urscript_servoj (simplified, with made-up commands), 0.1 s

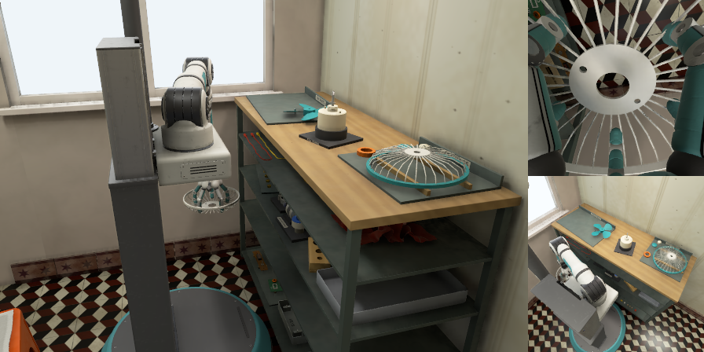R joints -76 77 82 0 21 -38, 190 522 489, 0 0 -100, -42 91 0, 137, tips 0 -80 146, 72 -20 147, 43 59 147, -45 61 146, -72 -20 148. Torso joints 594. Base. Camera -49 -1188 1359, 25 88 -40, 96 -27 0
servoj([-1.3280, 1.3369, 1.4318, -0.0051, 0.3710, -0.6666])
rq_move(35)
set_thumb([0.000, -0.080, 0.146])
set_index([0.072, -0.020, 0.147])
set_middle([0.043, 0.059, 0.147])
set_ring([-0.045, 0.061, 0.146])
set_little([-0.072, -0.020, 0.148])
set_torso([0.594])
set_base([0.000, 0.000, 0.0000])

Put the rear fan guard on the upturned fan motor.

servoj([-1.3282, 1.3470, 1.4209, -0.0066, 0.3727, -0.6648])
rq_move(36)
set_thumb([0.000, -0.076, 0.147])
set_index([0.071, -0.023, 0.147])
set_middle([0.044, 0.061, 0.147])
set_ring([-0.044, 0.061, 0.146])
set_little([-0.072, -0.023, 0.147])
set_torso([0.619])
set_base([0.000, 0.000, -0.0001])
